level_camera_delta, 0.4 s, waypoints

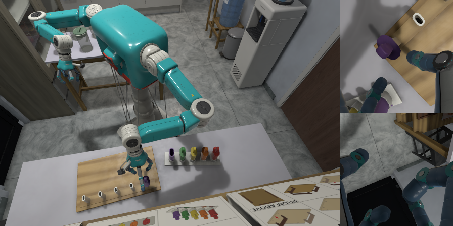R -576 739 737, -17 90 -39, -68 -39 -61, 57, tips 0 -50 123, 19 0 91, 0 20 123, -19 0 91. L -125 789 246, 7 96 -28, -97 0 -25, 38, tips 0 26 123, 96 0 109, 0 -26 123, -96 0 109. Base. Camera 1732, 0 82 57, 100 0 0

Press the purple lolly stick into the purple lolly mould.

R500500500500500500501t500500500i500500500m500500500r500500500 L515521483500500500489t500494500i500500500m500507500r500500501 B500500500
